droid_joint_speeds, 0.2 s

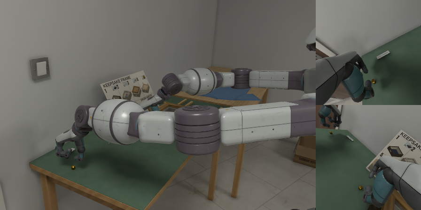R joints 111 21 -83 83 53 -65 48, 879 85 77, -1 1 -100, 94 33 0, 15, tips 24 34 133, 26 83 135, 9 54 93. L joints 119 49 -100 60 75 -45 33, 977 507 46, 1 -1 -100, -98 -22 0, 15, tips 24 -34 133, 26 -82 135, 9 -55 92. Torso joints 372. Base. Camera 200 1128 637, 48 -81 -34, -85 -52 3

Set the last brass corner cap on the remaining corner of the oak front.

[-0.05, -0.04, -0.08, -0.03, -0.17, -0.06, 0.37, 0.88, 0.000, 0.000, 0.000, 0.000, 0.000, 0.000, 0.000, 0.000, 0.000, -0.03, 0.01, 0.00, 0.01, -0.01, 0.03, 0.00, 0.88, 0.000, 0.000, 0.000, 0.000, 0.000, 0.000, 0.000, 0.000, 0.000, 0.001, 0.000, 0.000, 0.00]
